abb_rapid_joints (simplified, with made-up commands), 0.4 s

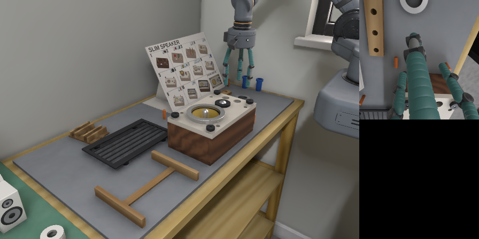R joints 55 -56 33 110 -11 44 29, 502 -118 134, -1 0 -100, -63 -78 0, 79. Torso joints 856. Base. Camera 23 861 524, 55 -70 -47, -79 -62 0
MoveAbsJ [54.6,-56.0,33.2,109.7,-11.0,43.8,28.8], v10, fine, tool0;
g_MoveTo 79.3;
Set_torso [856.2];
Set_base [0.0,0.0,0.0];

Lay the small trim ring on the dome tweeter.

MoveAbsJ [60.3,-50.5,43.3,101.1,-11.1,41.9,36.4], v300, fine, tool0;
